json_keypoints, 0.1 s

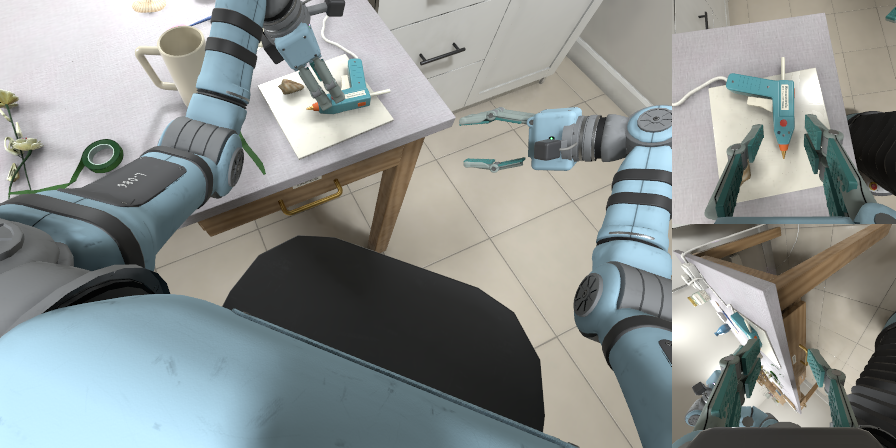R 525 -58 799, 10 84 -54, -60 -38 -71, 60. L 537 218 821, 24 -30 -92, -80 -60 -1, 52. Camera 77 22 1296, 40 15 -90, 36 -93 0
{"right": {"points": [513.6, -158.5, 864.0, 549.4, -42.7, 827.7, 501.5, -73.6, 770.9]}, "left": {"points": [507.4, 253.9, 931.5, 508.2, 196.3, 820.3, 565.2, 239.6, 821.3]}}

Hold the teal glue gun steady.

{"right": {"points": [513.7, -158.5, 863.8, 549.5, -42.7, 827.5, 501.5, -73.6, 770.7]}, "left": {"points": [513.1, 247.4, 906.3, 514.0, 189.9, 795.0, 571.1, 233.3, 796.2]}}
